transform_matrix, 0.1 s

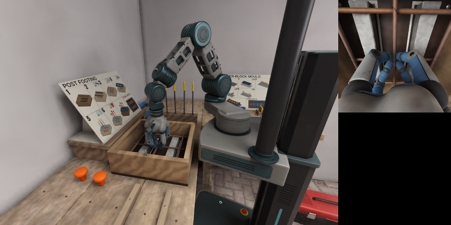R 354 169 59, 2 -2 -100, 88 -48 3, 11, tips 0 -14 157, 14 0 158, 0 16 156, -16 0 157. Base. Camera 3 673 470, 46 -81 -37, -87 -48 -3
matrix: 0.476 0.879 0.023 0.354 0.879 -0.475 -0.024 0.169 -0.011 0.031 -0.999 0.059; gripper: 0.011; thumb: 0.000 -0.014 0.157; index: 0.014 0.000 0.158; middle: 0.000 0.016 0.156; ring: -0.016 0.000 0.157
base: 0.000 0.000 0.000

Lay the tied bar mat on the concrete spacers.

matrix: 0.476 0.879 0.022 0.354 0.879 -0.475 -0.025 0.169 -0.012 0.031 -0.999 0.058; gripper: 0.015; thumb: 0.000 -0.017 0.157; index: 0.017 0.000 0.158; middle: 0.000 0.019 0.156; ring: -0.019 0.000 0.157
